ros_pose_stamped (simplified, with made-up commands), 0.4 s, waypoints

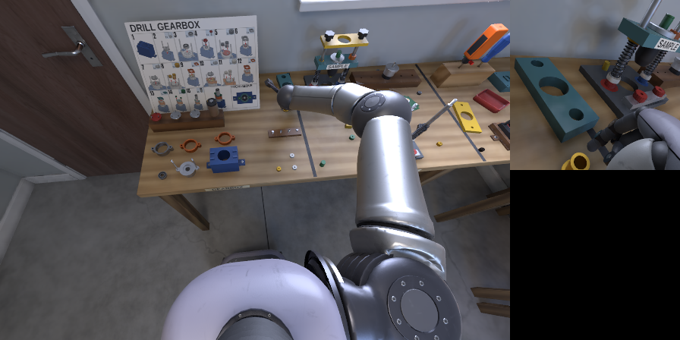R 685 -194 28, 35 21 -91, 51 -86 0, 22, tips 13 16 105, 13 63 106, 5 37 62, -8 34 55. Base. Head -6 63. Camera 115 -8 615, 45 -4 -89, -10 -99 0
pose: {position: {x: 0.6849, y: -0.1944, z: 0.0279}, orientation: {x: -0.944, y: -0.256, z: -0.201, w: 0.055}}
gripper: {position: 0.0215}
thumb: {thumb_x: 0.0131, thumb_y: 0.0157, thumb_z: 0.1048}
index: {index_x: 0.0131, index_y: 0.0629, index_z: 0.1056}
middle: {middle_x: 0.0051, middle_y: 0.0367, middle_z: 0.0622}
ring: {ring_x: -0.0083, ring_y: 0.0337, ring_z: 0.0552}
base: {forward: 0.0000, left: 0.0000, turn_left: 0.000}
head: {pan: -0.100, tilt: 1.098}

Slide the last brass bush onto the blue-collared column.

pose: {position: {x: 0.6877, y: -0.1928, z: 0.0210}, orientation: {x: -0.944, y: -0.255, z: -0.202, w: 0.055}}
gripper: {position: 0.0197}
thumb: {thumb_x: 0.0130, thumb_y: 0.0188, thumb_z: 0.1048}
index: {index_x: 0.0131, index_y: 0.0598, index_z: 0.1056}
middle: {middle_x: 0.0048, middle_y: 0.0369, middle_z: 0.0617}
ring: {ring_x: -0.0083, ring_y: 0.0336, ring_z: 0.0548}
base: {forward: 0.0000, left: 0.0001, turn_left: 0.000}
head: {pan: -0.099, tilt: 1.096}
